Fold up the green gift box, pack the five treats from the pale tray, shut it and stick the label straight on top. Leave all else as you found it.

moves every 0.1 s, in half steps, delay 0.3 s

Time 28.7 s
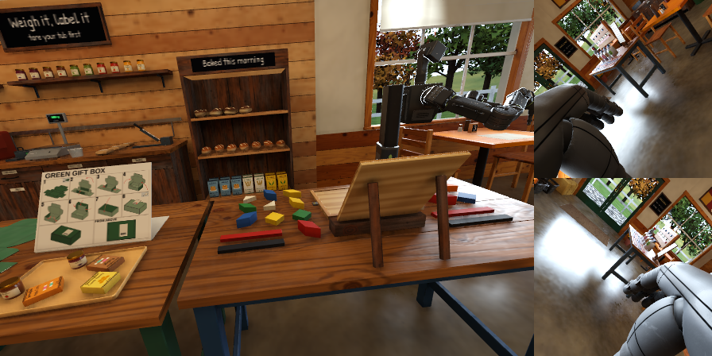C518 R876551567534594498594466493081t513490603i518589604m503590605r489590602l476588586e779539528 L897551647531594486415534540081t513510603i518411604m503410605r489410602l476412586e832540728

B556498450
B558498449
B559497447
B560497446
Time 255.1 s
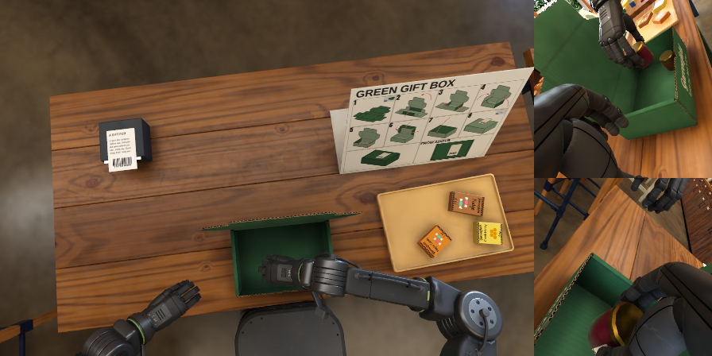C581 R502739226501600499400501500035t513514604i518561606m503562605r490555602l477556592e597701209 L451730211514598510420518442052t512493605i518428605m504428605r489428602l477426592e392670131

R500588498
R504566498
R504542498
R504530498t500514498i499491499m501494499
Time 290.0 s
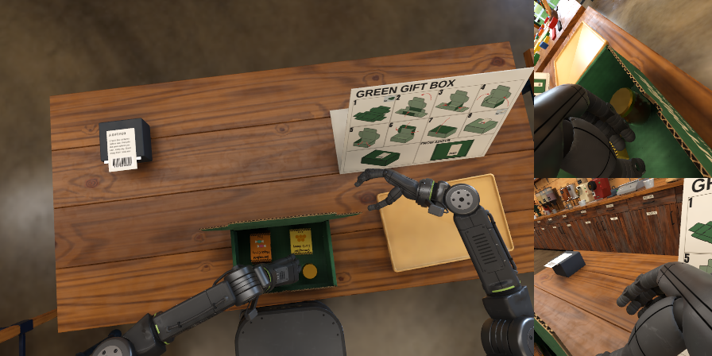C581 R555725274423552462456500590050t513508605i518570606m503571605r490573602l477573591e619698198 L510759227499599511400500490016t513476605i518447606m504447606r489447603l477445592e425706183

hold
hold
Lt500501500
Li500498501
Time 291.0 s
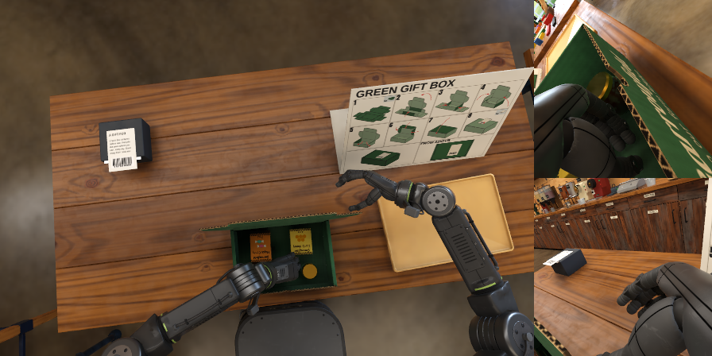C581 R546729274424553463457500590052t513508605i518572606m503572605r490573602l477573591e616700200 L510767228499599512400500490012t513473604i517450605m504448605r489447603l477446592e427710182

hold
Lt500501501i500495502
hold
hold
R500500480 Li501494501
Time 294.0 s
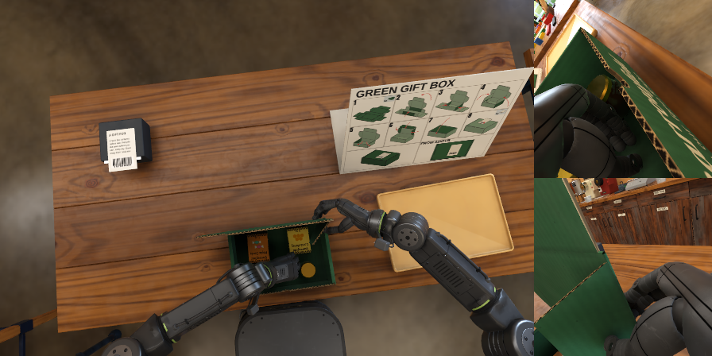C581 R530729257424553463456500590019t511525603i517556605m503557604r490556603l477558591e621700195 L510767228499599512400500490010t513472604i517452604m504448605r489447603l477446592e427710182

R488498506t503514496i500491498m500495499r500497500l500497500 Li501488502
R492498506m500495499 Lt500507501
R492498506t502512496i500492498m500495499r500496500l500496500 Li501488503
R494498506t502512496i500491498m500495500r500496500l500496500
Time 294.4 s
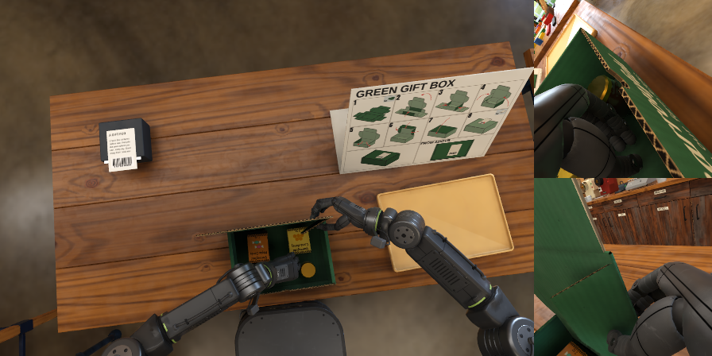C581 R528729258424553463456500590011t512531601i517553603m503555604r490555603l477557591e620700197 L510767228499599512400500490011t513472604i518450605m504448605r489447603l477446592e427710182

R494498504t502513495i500490497m500496500
R494498504t503515494i500490497m500496500r500497500l500497500 Li501488502
Rt503518492i500488496m500496499r500497500l500497500
Rt503520491m500495499 Lt500502501i501487502
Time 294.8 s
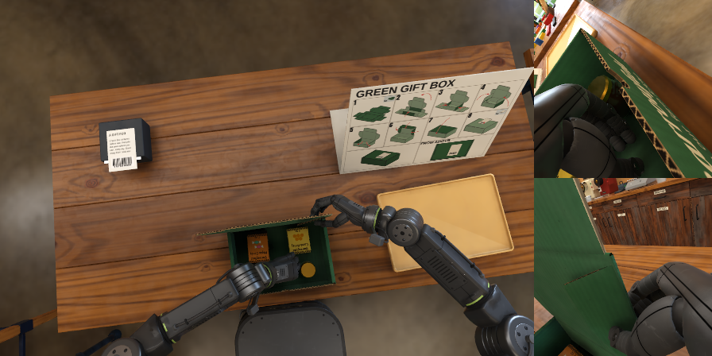C581 R527729259424553463456500590003t512534602i517550604m503549603r490550603l477552591e618700197 L510767228499599512400500490015t512476605i518449605m504448605r489447603l477446592e427710182

Rm501495498r500498499l500498500
Rt503523489i499486495 Lt501501501
Rt503524488i498484494m501493497r500498500l500498500
Rt504525486i498484493m500492496 Lt501500500
Rt504527486i499483493m500491496r500498500l500498500
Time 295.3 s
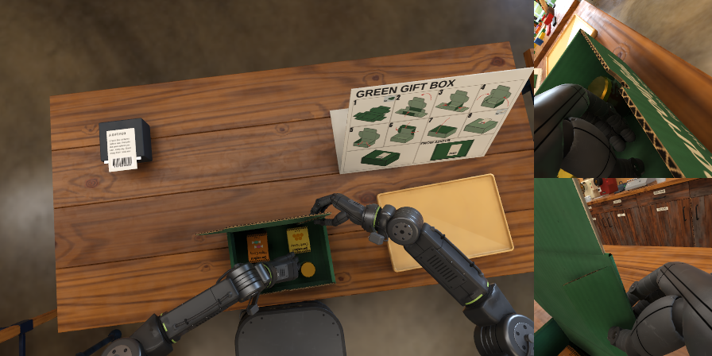C581 R527729260424553463456500590002t512534602i518549604m504548604r490546602l477548591e618700198 L510767228499599512400500490016t512476605i518447605m504448605r489447603l477446592e427710182

Rt504528485i502482492r501495498 Lt501499500i500491502
hold
Lt502499500i500492502
Lt502498500
Rm500491495r500496498 Lt502498499i501492502
Lt502497499
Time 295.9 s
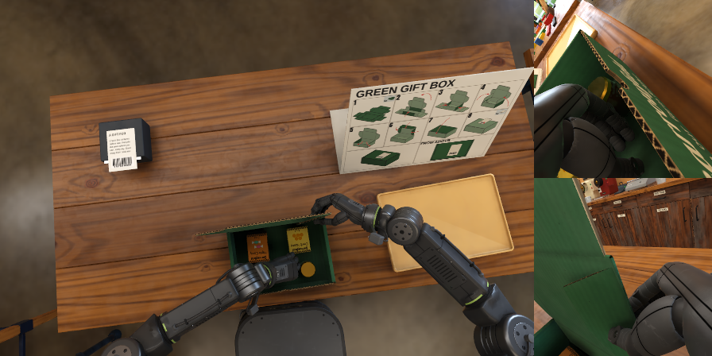C581 R527728260424553463456500590001t511534603i514548604m504547604r490544602l477546591e618700198 L510767228499599512400500490016t512476605i517446606m504448605r489447603l477446592e427710182

Rt503522489i503486494m501493496r500497499 Li501492502
R498502494t501508497i501495498m501498499r500499500 Li501492502
R500502490t500499500i499500500m500501500r500501500l500501500 Lt499500500i501492502
R502502488t500499500i499501500m500502500r500502500l500502500 Li501492502
R504502488t500501500i499500500m500501500r501500500l500501500
R506502488t500501499i500501499m501501500r501501500l500501500 Li501493501
R508500488t500499499i499502499m500503500r500503500l500503500
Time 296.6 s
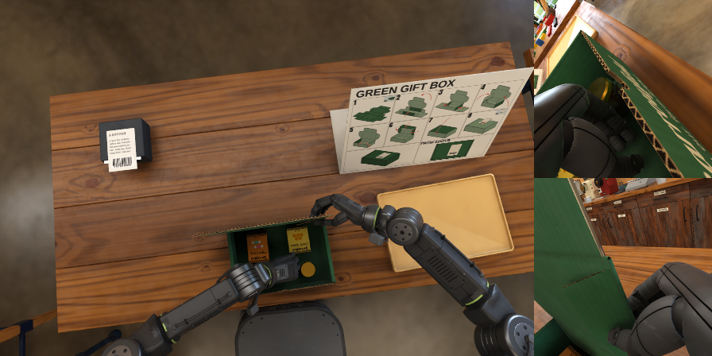C581 R527728259424553463456500590003t511532603i514549604m503547604r489545602l477546591e618700198 L510767228500599512400501490013t513473604i518447606m504448605r489447603l477446592e427710182

R512500490t501491500i500510500m500510501r500514500l499513500
R514500490t501494501i501507501m500506501r500508499l499509500
R516500492t502489501i503510501m500507501r500511499l499511500 Li501494501
R518500494t502492500i502504500m500503500r500504499l500505500
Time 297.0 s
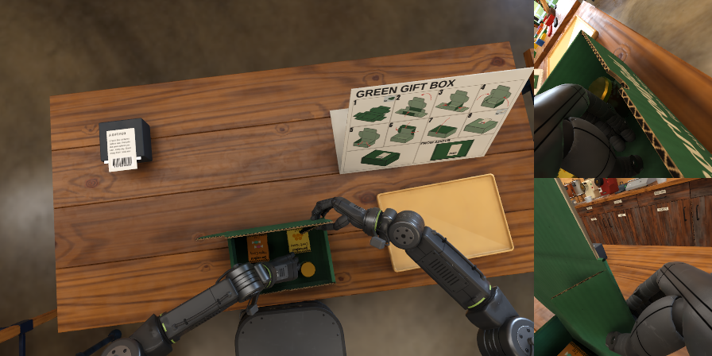C581 R528729258424553463456500590010t511528603i513552604m503551604r490549603l477548591e620700196 L510767228500599512400501490013t513473604i518447606m504448605r489447603l477446592e427710182

R518500494t502487499i503508500m500508499r500508500l501508500
R520498496t501496500i502502500m500502500r500502500l501503500 L496506496i501495502
R524498498t500496500i502506500m500506500r500506500l500506500 L496482494
R530498502r500505500l500506500 L494450492
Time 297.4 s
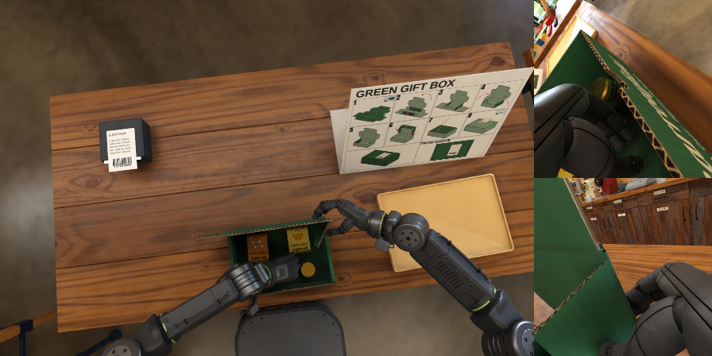C581 R531729256424553463456500590032t512517604i515562605m503560606r490561602l476561592e622700195 L510767228500599512400501490013t513473604i518447605m504448605r489447603l477446592e427710182

R542496506t499496500i500506500m500507500r500507500l500506500 L494404488i500498500
R552490508t499498500i500501500m500503500r500503500 L486372484500498500500t500502500i499503499m500498500r500499500l500499500e464444510
R564478508502496498500t500497500i500502500m500503500r500503500l500503500 L468366480496494496500i499504498e452438500
R570470502506490496500 L444376480490488492500t500503500i500502499m500497500r500498500l500498500
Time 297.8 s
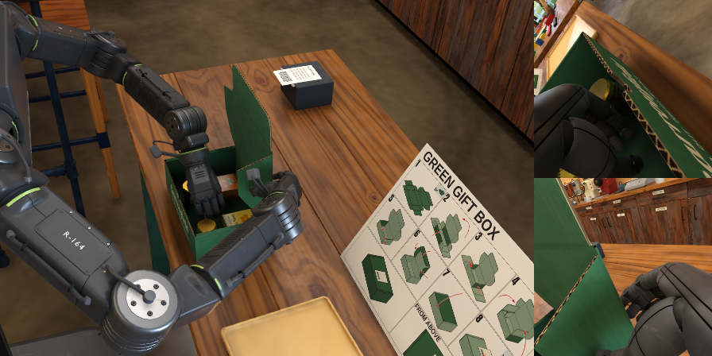C540 R503703481448553567579500561044t513511604i518568605m503567605r490567602l477568592e458674380 L469739499511599503471500596015t513473604i519442607m504448605r489447603l477446592e408683572

R492474441490474481500e496474479 L461400590480476518500t500503500i500499499m500497500r500497500l500497500
R462484455484458470500e498472481 L454424625470466526500i500498500
R434494472478444461500 L449442655461458531500t500505500i500495500m500496500r500495500l500495500
R421500477477438454500 L449452665459452532500t500503500i500497500m500497500r500497500l500497500
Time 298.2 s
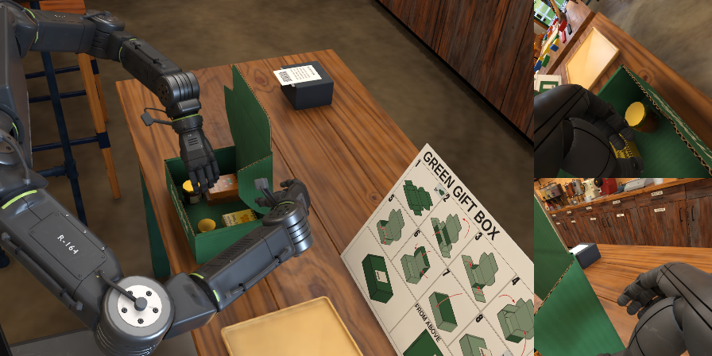C540 R506701471448554566578499563051t513508604i518571605m503571605r490572602l477573592e456673377 L466718503511599502468502595017t513475604i518446605m504446605r489446603l477444592e406674580

R416504481475434454500 L464458662456450534500t500506500i500494500m500494500r500494500l500494500
R416506481475434452500t500501500i500499500m500499500r500499500l500499500 L485462648456448536500t500502500i500498500m500498500r500498500l500498500
R418508491475434452500 L523470627453448537500t500506500i500495500m500495500r500495500l500495500
R419514506478438450500t500504500i500497500m500497500r500497500l500497500 L554476605451446537500t500502500i500498500m500498500r500498499l500498500
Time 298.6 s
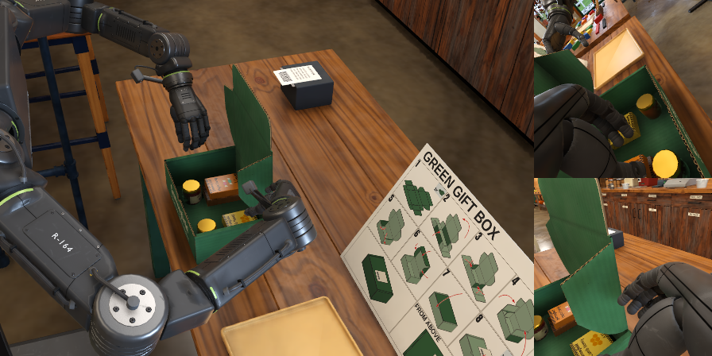C540 R498699464445571545558493581052t513507604i518572605m503571605r490572602l477574592e456668374 L458707524497599483447513584025t512480604i518442605m504442605r489441603l477440592e386665592

R424518531482442451500t500506500m500499500r500497500 L582484589451444539500t500506500i500494500m500494500r500494499l500494500
R429524559488446449500t500514499i500493500m501497500r500494500l500495500 L596486577451442539500t500502500i500498500m500498500r500498500l500498500e558522486
R435528589495450448500t500504500i500495500m500495500r500496500 L604488571451442539500t500506500i500494500m500494500r500494500l500495500e567522481
R439534614499454447500t500503500i500495500m500493500r500495500l500495500 L607490565451442537500t500502500i500498500m500498500r500498500l500498500e572520478
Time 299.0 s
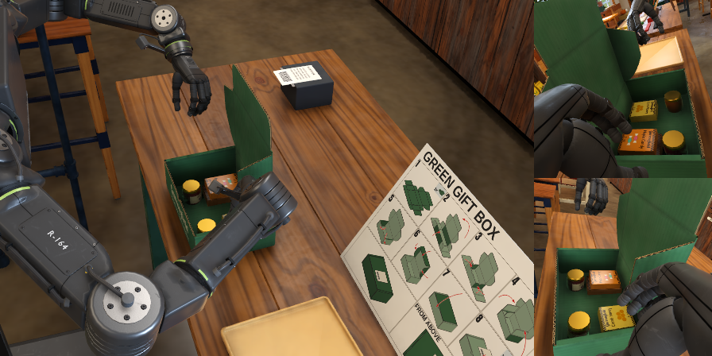C540 R485701461457589516523494597049t513509604i518570605m503570605r490571602l477572592e456666372 L459701546487589456422518560035t512484604i518437605m504437605r489436602l476435592e376662594

R444540631503458447500t500502501i500495500r500495500l500495500e547532600 L607492557456446536500t500505500i500495500m500494500r500495500l501497500
R450550635505460448500m500495500r500495500l500495500 L603496544461452531500m500494499l501498500
R461566619507468458500t500503500i500496500m500495500r500495500l500495500 L591504513473466521500i500496500m500497500l500497500
R475588593505478468500t500504500i500496500m500495500r500495500l500495500 L574514481l500498500
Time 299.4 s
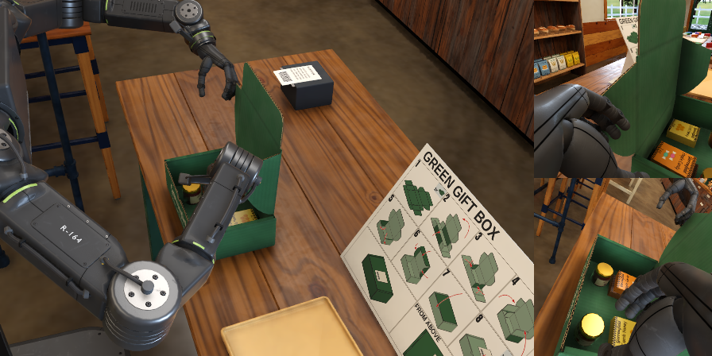C540 R475706473483599501492497600035t513517604i518564605m503565605r490565602l477566592e461668380 L475699557488569429405511528045t512489604i518432605m504433606r489431602l476430592e385665592

R489610561504488482500t500504500i500496500m500495500r500495500l500495500 L550518457
R500624537t500504500i500496500m500495500r500495500l499495500 L531520449
R504616519503498496500t500504500i500496500m500495500r500496500 L519520449
R504598511i500496500m500497500l500498500 L514520452
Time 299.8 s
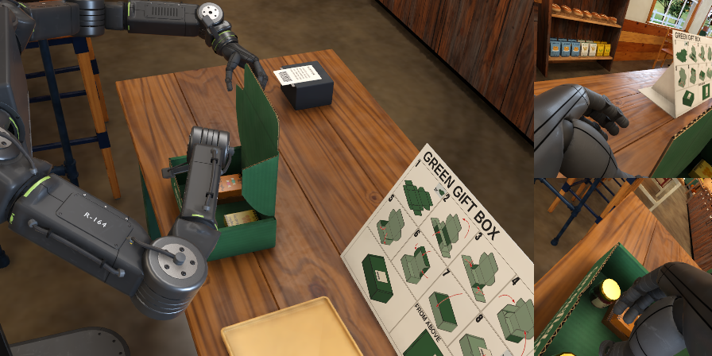C540 R469717494507600502472500596026t513520604i518559605m503558605r490558602l477560592e466675397 L491699561495553415400500506052t512492604i518428605m504428605r489428602l477426592e397668587

R503572505t500509498i500496499m500497499 L508514463t501500500
R500550500t500501500i500499500m500499500
R498530498t500506498i500497499m500498499
Rt500497501i500500501m500501501r499503501 L499500494
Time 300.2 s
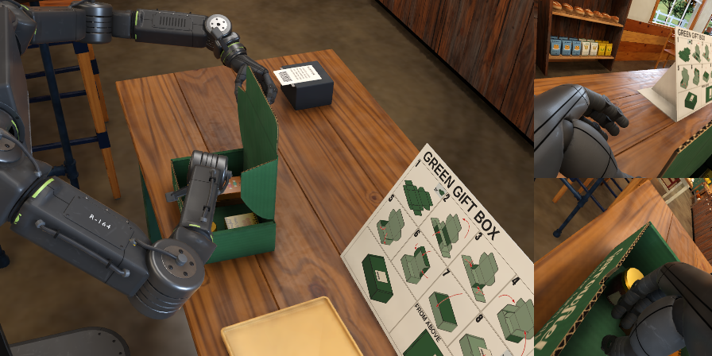C540 R469736499511599503469500595015t513525605i518554605m503553605r490553602l477555592e463684403 L496702554496553415400500505053t512493604i518428605m504428606r489428602l477426592e401671584

Rr499505502 Lt502498501
Rm500501500 Lt502497501
Ri500501500r499508503
Rr499509504 Lt502495500
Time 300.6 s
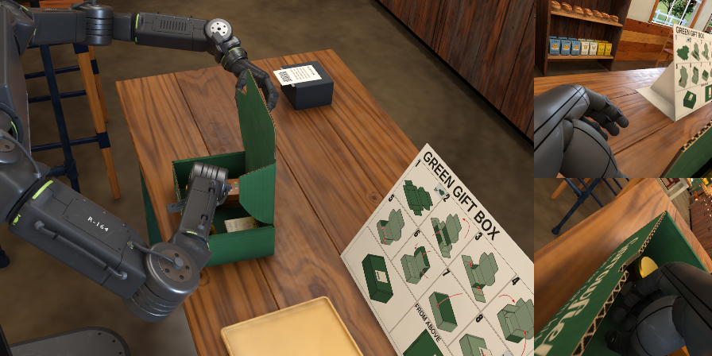C540 R470741500512599505470499595008t513530603i518551605m503551605r490548600l477554592e462686404 L496703551496553415400500505055t511495604i518428605m504428606r489428602l477426592e402671583

Rr499510504 L497500487500502500500
Ri500501500r499511504 L489500473500506500500t502494500
Rr499513504 L480502461500508500500
Rr499514504 L471506455500508500500t504492500
Rr499515504 L464510456t505489501
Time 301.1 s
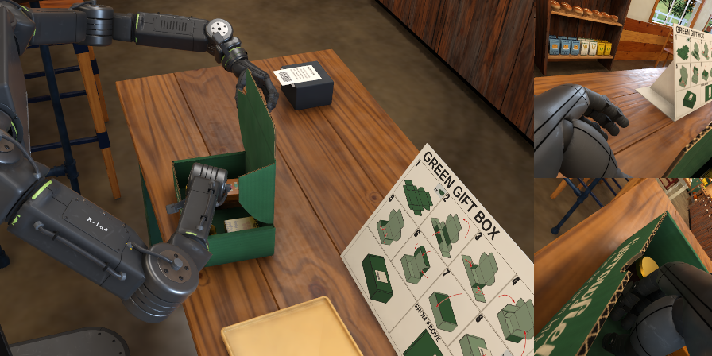C540 R470741500512599505470499595013t513527605i518552605m503552605r490547600l477554592e461686404 L496703551496553415400500505055t512496604i518428605m504428606r489428602l477426592e402672583

Rr499513503 L459512461t504489501e468502516
L458512465t503492500e464498517
R500510498r499509502 L465512462t501492500
L474508460
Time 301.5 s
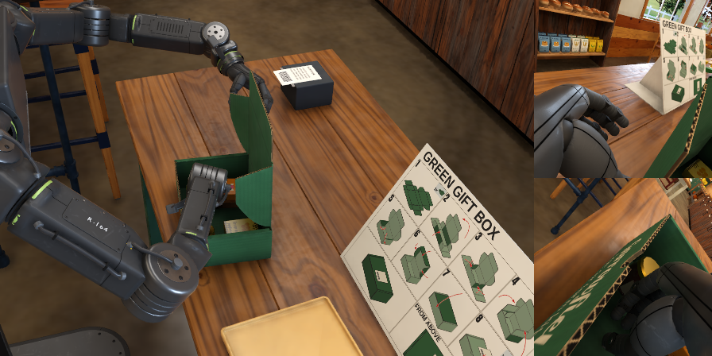C540 R470741500512599505470499595013t513527605i518552605m503552605r490553602l477554592e461686404 L492704546492553416400500510054t513495604i518428605m504428606r489428602l477426592e399672584

Rt499499500r499508502 L487502456t499496500
Rr499507502 L499496457i500501500m500501500
L511490457t499498500
Ri500499500r499506502 L516488462t498497500r501505500l500505500
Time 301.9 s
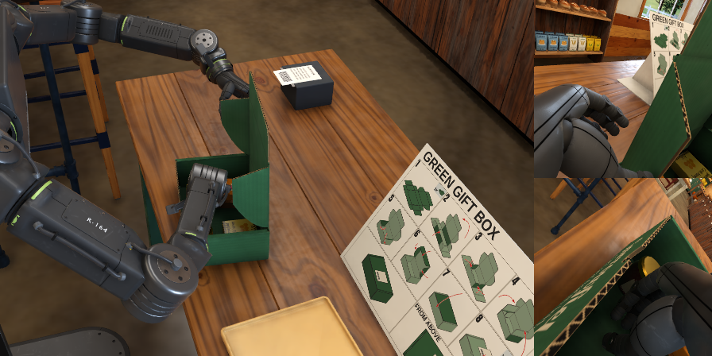C540 R470741499512599505470499595013t513527604i518553605m503552605r489555603l477554592e461686404 L486705540492553416400500510049t515489605i518428605m504428606r489428602l477426592e394672587

L516488462t500493499i501503500m500501499r501506500l500506500
Rr500509502 L512490464t502483497i502509500m500504499
Rr500510502 L509490467t504471493i502516499m500507499r500502500
Ri500501500r500511502 L508492471t505465489i502521498m500509499
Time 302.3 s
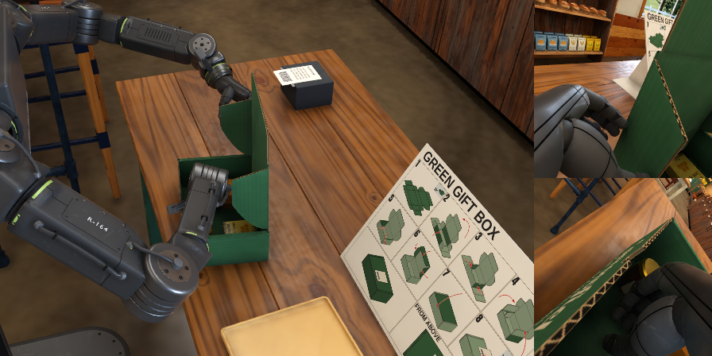C540 R470741500513599505470499595013t512526604i518552605m503552605r489551602l477554592e461686404 L487705535492553416400500509049t512490605i515429605m504429606r489429602l477428592e395672586

L510496473t504472490i502518498m500506499
Rt501501500 L511498476t502487495i501513497m500509499r500502500l500502500
Rr501507501 L510498480t498527508i501489502m500499501
Rr501506501 L510498482t498526509i501488503m500499501r500505500l500504500
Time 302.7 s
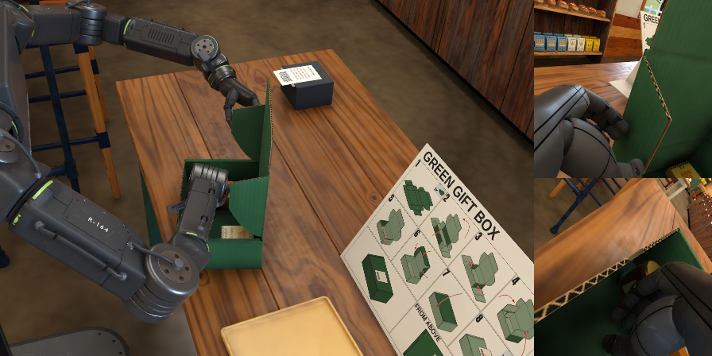C540 R470741500512599505470499595013t512526604i518551605m503552605r489554603l477554592e461686404 L489703530492553416400500509018t513468601i516440604m504436604r490434602l477432592e397672585

L509498486i502486503m500498501
Ri500500501r500504500 L511500486t499504502i502493503m500503501r500505500l500505500
L511500488i501495502
Ri500501501r500503500 L510500490t500496500i500503500m500504500r500504500l500504500
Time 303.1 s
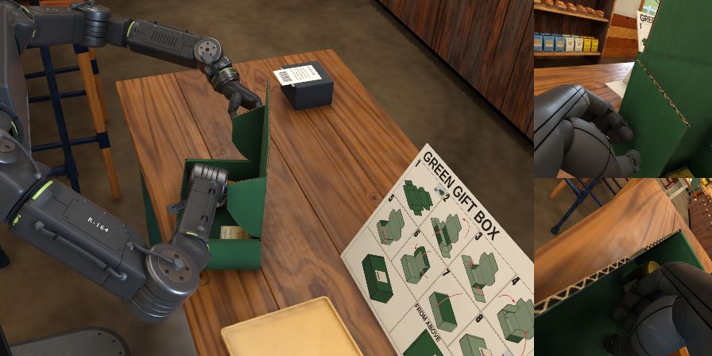C540 R470741499512599505470499595013t512527604i518552605m503552605r490556603l477554592e461686404 L491703527492553416400500509022t513475603i517443604m504439605r490436602l477435592e400672584

Rr499500500 L510500492t500494499i499505499m500501500l500503500
Rt502501500r500499500 L509500494t501486497i499509498m500503499r500504500l500505500
Ri501503501r500498500 L507500495t502476491i499512496m500506498r500503500
Rt502502500r500497500 L507500495t502479491i500510496m500507497r500505500l500505500
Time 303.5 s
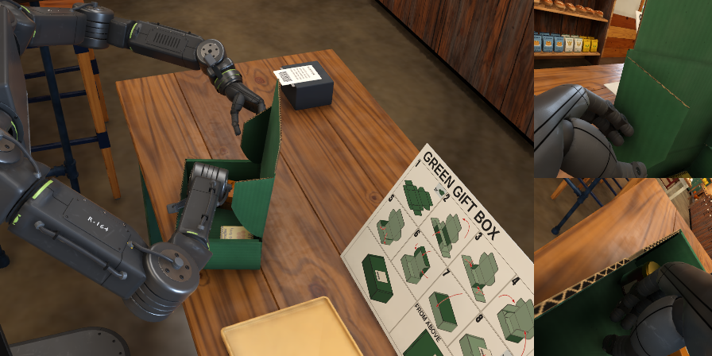C540 R470741500512599505470499595013t512525605i517551605m503552605r490558603l477554592e462686404 L493703525492553416400500509025t513479605i518441606m504442605r490442602l477440592e401672583

Ri501504501 L507500497t503478488i500511495m500508497
Rr500497499 L507498497t502486493i500509497m500505499
Lt502495498i500504499m500501501
Ri500504501 Lt500516506i500495503m500497503
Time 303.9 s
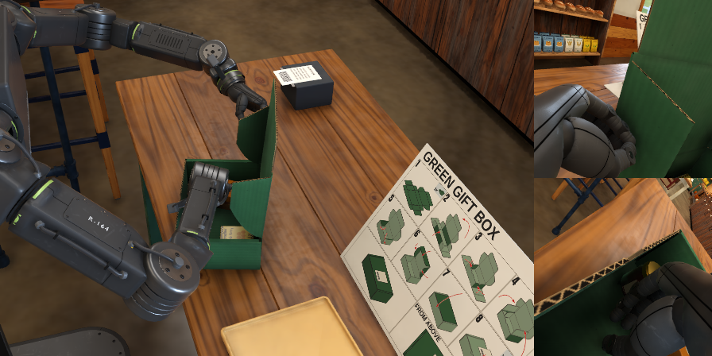C540 R470741500512599505469499595013t512525605i518550605m503552605r490556603l477554592e462686404 L494703525492553416400500509000t513461599i517454602m504448603r490446602l477445592e403673582

Rt502502499i500505501 Lt500511504
Lt500507503m500498501r500504500l500504500
L500500498t501489496i500502499m500502499
Lt503476489i500509496m500506497
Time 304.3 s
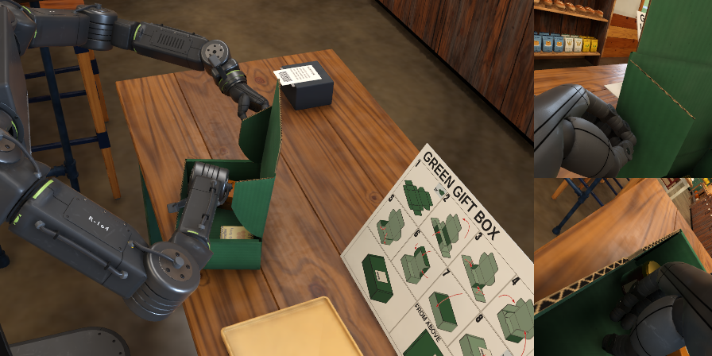C540 R470741500512599504469500595013t512526605i518551605m503552605r490553602l477554592e462686404 L495703525492553416400500510000t513461600i518453603m504451604r490449602l477447592e403673582

Lt504472484i500513494m500508496
Ri501506501 Lt504482489i500509496m500505498r500501500
Ri501506502 Lt502493496i499505498m500502500l500501500
Rt500500501i501506502 Lt500513506i499497503m500501502r500505500l500505500
